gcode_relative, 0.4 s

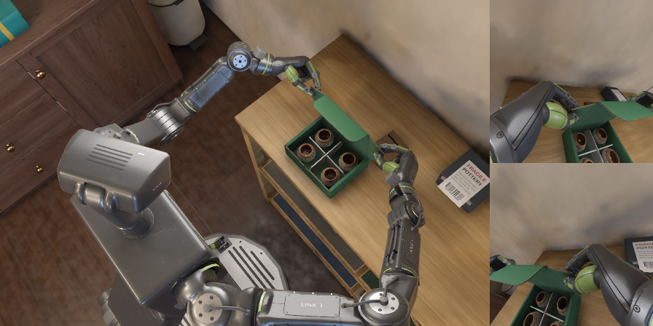R 588 -129 168, -1 86 -51, 100 1 -1, 2, tips 15 36 124, 24 53 126, 7 53 125, -10 40 66, -22 39 60. L 582 122 166, 3 -87 -50, -100 -4 1, 1, tips 15 -37 125, 24 -53 126, 6 -53 126, -10 -40 66, -21 -39 60. Base. Camera 129 -442 1450, 13 37 -92, 78 -61 -14

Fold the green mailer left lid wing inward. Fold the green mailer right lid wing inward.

T1 G91 G1 X-5.8 Y2.4 Z-0.9 A0.0 B0.1 C-10.1 S0.0
T1 M100 (thumb) 0.9 9.8 -3.5
T1 M100 (index) -1.2 -3.6 -2.2
T1 M100 (middle) -0.8 -3.0 -2.8
T1 M100 (ring) 0.0 0.0 -2.4
T1 M100 (little) 0.8 0.2 -1.5
T2 G91 G1 X-4.4 Y-0.9 Z-0.1 A0.5 B0.0 C10.2 S0.0
T2 M100 (thumb) 2.0 -10.5 -4.9
T2 M100 (index) -1.7 4.1 -2.5
T2 M100 (middle) -0.8 6.1 -3.4
T2 M100 (ring) 0.1 -0.1 -2.3
T2 M100 (little) 0.0 0.0 -1.4
